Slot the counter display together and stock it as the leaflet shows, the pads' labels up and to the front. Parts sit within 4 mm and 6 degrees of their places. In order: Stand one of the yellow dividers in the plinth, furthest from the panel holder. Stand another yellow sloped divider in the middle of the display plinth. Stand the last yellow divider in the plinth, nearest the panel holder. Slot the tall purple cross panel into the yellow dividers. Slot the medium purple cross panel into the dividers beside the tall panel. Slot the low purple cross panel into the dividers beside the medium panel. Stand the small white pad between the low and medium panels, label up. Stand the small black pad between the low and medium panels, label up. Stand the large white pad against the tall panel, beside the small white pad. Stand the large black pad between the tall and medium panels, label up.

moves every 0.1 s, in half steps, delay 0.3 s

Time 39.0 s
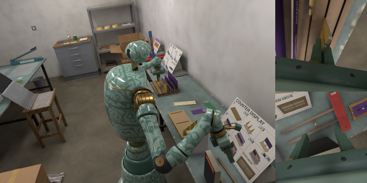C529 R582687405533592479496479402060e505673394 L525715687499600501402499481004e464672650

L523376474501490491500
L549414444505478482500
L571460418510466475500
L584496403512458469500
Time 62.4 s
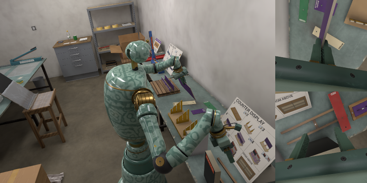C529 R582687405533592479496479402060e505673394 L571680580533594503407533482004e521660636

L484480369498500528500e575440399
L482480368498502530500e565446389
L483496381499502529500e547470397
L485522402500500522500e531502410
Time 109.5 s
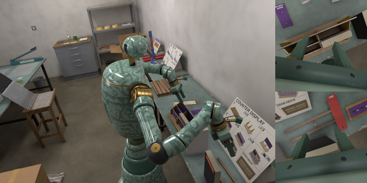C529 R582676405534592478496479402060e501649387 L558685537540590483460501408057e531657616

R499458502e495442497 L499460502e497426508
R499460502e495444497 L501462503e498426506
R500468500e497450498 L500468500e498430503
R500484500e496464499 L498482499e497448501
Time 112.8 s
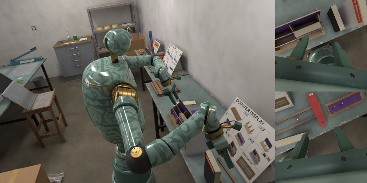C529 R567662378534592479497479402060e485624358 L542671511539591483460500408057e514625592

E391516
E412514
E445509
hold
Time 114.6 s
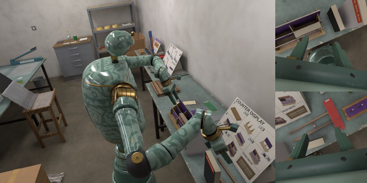C529 R574670396550586498491503400060e486633361 L542671511539591483460500408057e514625592

R493518636516490498500e548578556
R481518632510488502500e550570562
R467522628504486506500e548562564
R447528620494486510500e550552566
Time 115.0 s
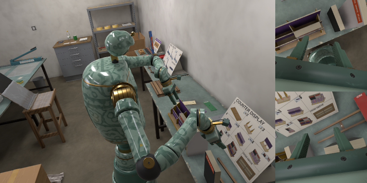C529 R577675420557581514495520402057e492644367 L542671511539591483460500408057e514625592

R433532608486484514500e548542568
R421536584476484516500e544534564
R418536559468484514500e538526558
R436526532472486510500e526516540
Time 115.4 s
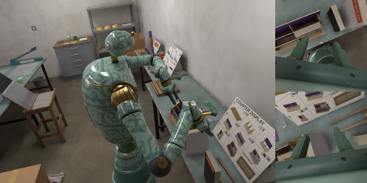C529 R569680450551584520503521402057e505659384 L542671511539591483460500408057e514625592

R460516516480490506500
R480508504
hold
hold
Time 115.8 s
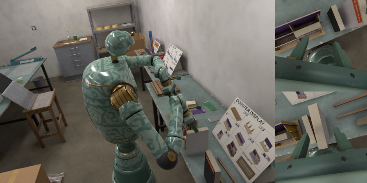C529 R556686461543590509512504401057e510663392 L542671511539591483460500408057e514625592

hold
R504508502
R510520506498498502500
R520536510
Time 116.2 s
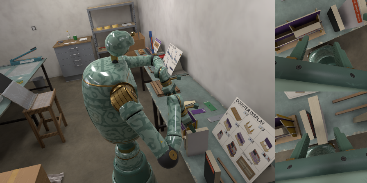C529 R553687461542590506514500401057e510664393 L542671511539591483460500408057e514625592

R528548510
R528550508
R524542504
R518530502
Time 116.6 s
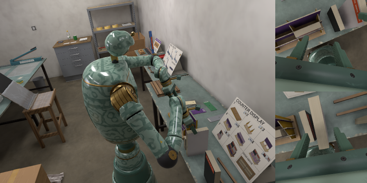C529 R556692463541591506515499401057e510665395 L542671511539591483460500408057e514625592

R512518502500500500478
R506510500
hold
hold
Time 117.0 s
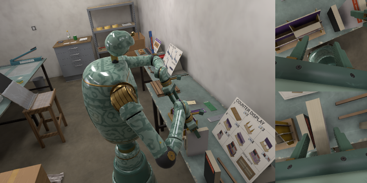C529 R561700463541591505515499401057e508668397 L542671511539591483460500408057e514625592

R498498500502500500465
hold
R500498502500500500500
hold
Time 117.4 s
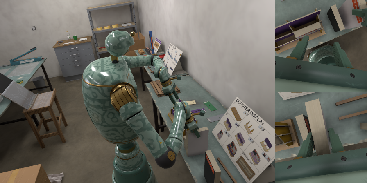C529 R561701463541591506515499401026e508668397 L542671511539591483460500408057e514625592

R500496500
R498486500
R500470496 L500500498
R512452478500494498500 L504506492500498500500
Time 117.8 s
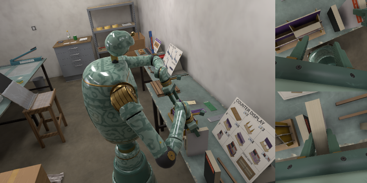C529 R561701464541591505515499401026e508668397 L542671511539591483460500408057e514625592

R526440454500486498500 L512514484500494500500
R538442428502480498500 L524528466500488500500
R549446410500476496500 L536542450500482500500
R549450410500476496500 L546556436500476500500
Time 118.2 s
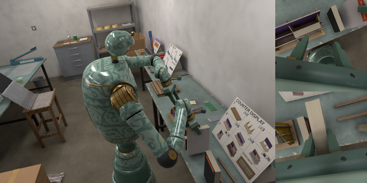C529 R563695461540591507518499402026e510666395 L543672510539591483461500408057e515625591

R540454422498478496500 L552562428500474500500
R528464446498484498500 L552566424500472500500
R518476468500490498500 L544568426500468500500
R508486486 L520574428498458500500
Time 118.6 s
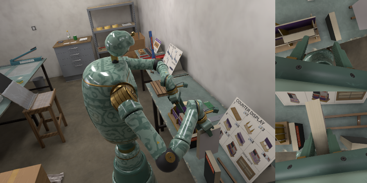C529 R573685443539591515534501406026e508654381 L551682499541591489474500403057e519630579

L494578434498452498500
L476574448500456498500
R498496500 L472566462500464500500
L480550480500478500500
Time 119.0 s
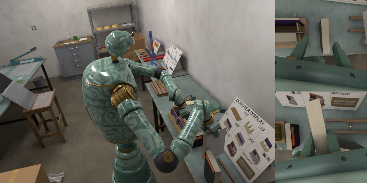C529 R576681437538591517540500408026e507648376 L558699483542591502505500400057e520640552

L490536492
hold
L498506500
hold
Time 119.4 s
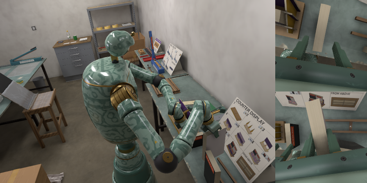C529 R576681437539591517540500408026e507648376 L555709477541591510522500402057e517646542

L498500500500498500500
hold
hold
hold
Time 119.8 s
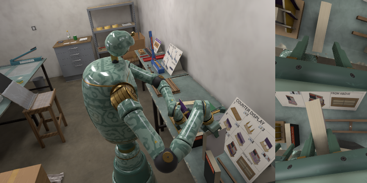C529 R576681437539591517540500408026e507648376 L554711477541591510523500403057e516647541

hold
hold
R498496502
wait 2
R498496500
hold
L504504504
L514512508500500498500
L524522512502500498500
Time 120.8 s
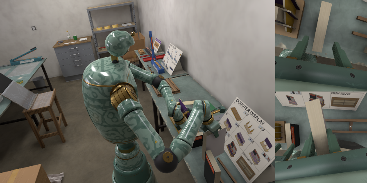C529 R576681437539591517540500408026e507648376 L554711477541591510523500403057e516647541

L532532512
L532534510
L524528506
L514516504500500500479
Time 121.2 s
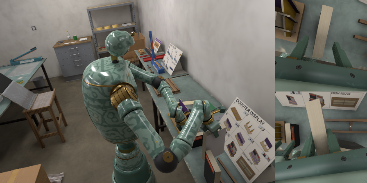C529 R576681437539591517540500408026e507648376 L558714479542590511523501403057e516648541

hold
hold
hold
L500498500498500498485
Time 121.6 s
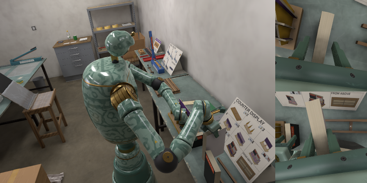C529 R576681437539591517540500408026e507648376 L563720480541590511523501403037e515649539

hold
L498500500500500500500
hold
L498492500
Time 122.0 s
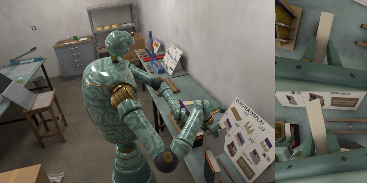C529 R576681437539591517540500408026e507648376 L563719480542590510523500403026e515649539

L498476502
L500446502
L500414502e524460518
L500386502500502500500e530446522
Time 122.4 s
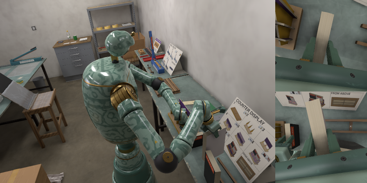C529 R576681437539591517540500408026e507648376 L563719480542590511523501403026e515649539

L498370504500504500500e530438526
L496370522498512500500e528438548
L490380544496528500500
L484400570494544500500
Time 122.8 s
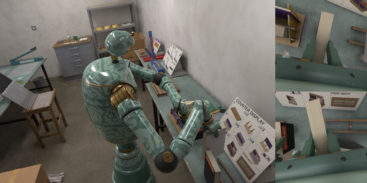C529 R576681437539591517540500408026e507648376 L563700480541590510522501402026e519642543

L477428588492554500500
L475454598498558502500
L475470604508562500500
L475484604516560496500
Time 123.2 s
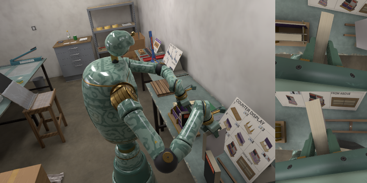C529 R576681437539591517540500408026e507648376 L560678490542591497499497400026e523631559

L475494606524556494500
L477504606526556492500
L479510604524558492500
L479516602516560494500
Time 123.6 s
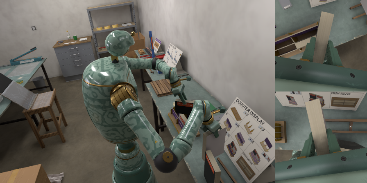C529 R576681437539591517540500408026e507648376 L555673511538592486457503410026e516630586

L477522596502560498500
L477530588490560502500
L480534578480558506500
L482536568476554508500
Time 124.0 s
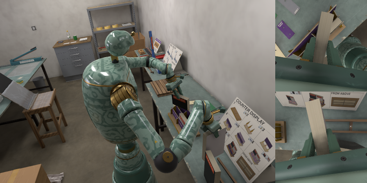C529 R576681437539591517540500408026e507648376 L551675532535592483425516436026e503631605

L482534562476548510500
L486532548480536506500
L492532526488520502500
L496526508496508500500
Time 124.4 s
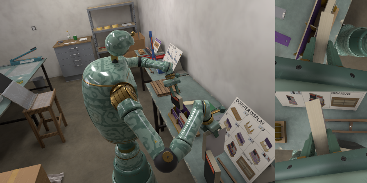C529 R576681437539591517540500408026e507648376 L546683548518589458405504469026e484634618

L496512500500504500500
hold
L498498500
hold
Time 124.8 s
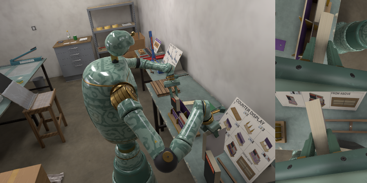C529 R576681437539591517540500408026e507648376 L545689553509586449402500482026e479637620

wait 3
L500500500
L502504500
L504508500
L504508500
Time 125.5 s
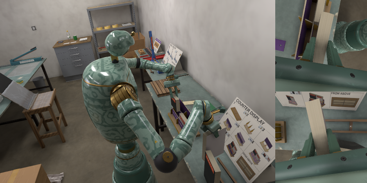C529 R576681437539591517540500408026e507648376 L545689553509586449402500482026e479637620

L504508500
L506508500500498500500
L506508500
L504508500
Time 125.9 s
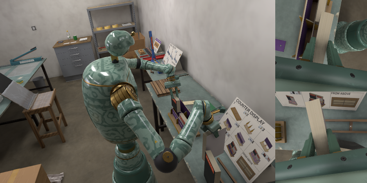C529 R576681437539591517540500408026e507648376 L546691553509586449402500482026e480638619

L504508500
L504508500
L502508500
L498508500
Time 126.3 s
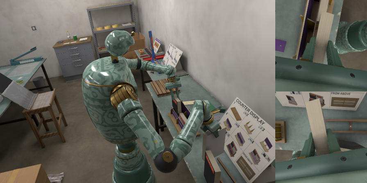C529 R576681437539591517540500408026e507648376 L547694553509586450402500482026e480639618

L498508502
L498508502
L498506506
L496502510
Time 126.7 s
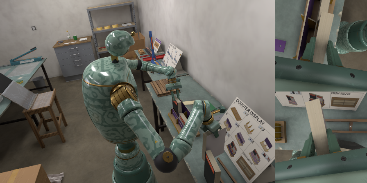C529 R576681437539591517540500408026e507648376 L548696553509586450402500481026e481640618

L498500512502500500500
L498502506504500500500
L500502498508500500500
L502504494508500502500
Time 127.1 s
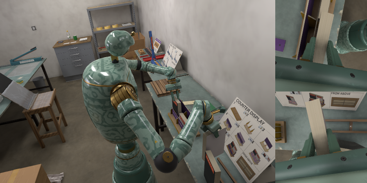C529 R576681437539591517540500408026e507648376 L547697554509586450402500481026e480640618

L506504494508500502500
L506504496
L504504498
L502506498
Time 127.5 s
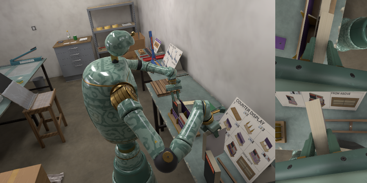C529 R576681437539591517540500408026e507648376 L548698554508588454402500481026e481640617

L500508498
L500508498
L498510500502500500500
L498510500504500500500
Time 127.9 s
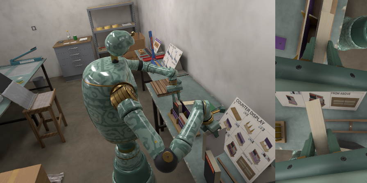C529 R576681437539591517540500408026e507648376 L549700553508589455402500482026e483641616

L498510498504500500500
L498508496506500500500
L498508496
L496508496
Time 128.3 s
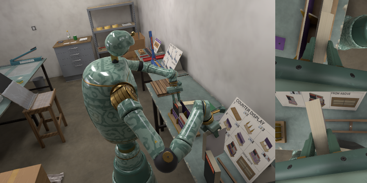C529 R576681437539591517540500408026e507648376 L549702553508590457402500482026e484642615

L494510498
L496510500
L498510500
L500510500
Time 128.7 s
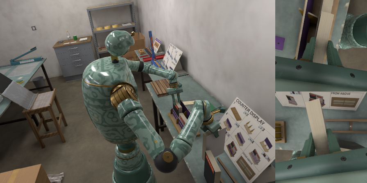C529 R576681437539591517540500408026e507648376 L549704552508591459402500482026e484643614

L500508500
L498508500
L498510502
L498510502
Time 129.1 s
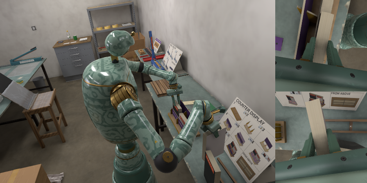C529 R576681437539591517540500408026e507648376 L549707552508591459402500482026e484644614

L498510500
L498510500
L498510500
L500508500
